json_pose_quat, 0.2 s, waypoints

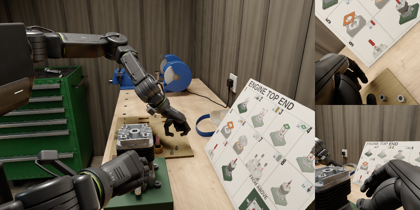R 482 -98 175, -18 76 -63, 79 49 36, 11, tips 13 27 105, 18 51 105, 3 51 105, -10 52 102, -23 53 92. L 551 247 64, 0 0 -100, -97 -22 0, 12, tips 14 -22 90, 15 -57 92, 5 -36 63, -9 -34 56, -18 -33 50. Base. Camera 625 -479 462, -18 92 -35, 98 18 -4
{"right": {"position": [0.482, -0.098, 0.175], "rotation": [0.265, -0.373, -0.821, -0.342], "gripper": 0.011, "thumb": [0.013, 0.027, 0.105], "index": [0.018, 0.051, 0.105], "middle": [0.003, 0.051, 0.105], "ring": [-0.010, 0.052, 0.102], "little": [-0.023, 0.053, 0.092]}, "left": {"position": [0.551, 0.247, 0.064], "rotation": [0.002, 0.782, -0.624, 0.001], "gripper": 0.012, "thumb": [0.014, -0.022, 0.090], "index": [0.015, -0.057, 0.092], "middle": [0.005, -0.036, 0.063], "ring": [-0.009, -0.034, 0.056], "little": [-0.018, -0.033, 0.050]}, "base": [0.000, 0.000, 0.000]}

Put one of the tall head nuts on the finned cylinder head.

{"right": {"index": [0.018, 0.051, 0.106], "ring": [-0.010, 0.051, 0.102], "little": [-0.023, 0.054, 0.092]}, "left": {"position": [0.551, 0.251, 0.060], "rotation": [0.002, 0.793, -0.609, 0.001], "thumb": [0.014, -0.022, 0.091], "index": [0.014, -0.057, 0.091], "little": [-0.017, -0.033, 0.050]}}
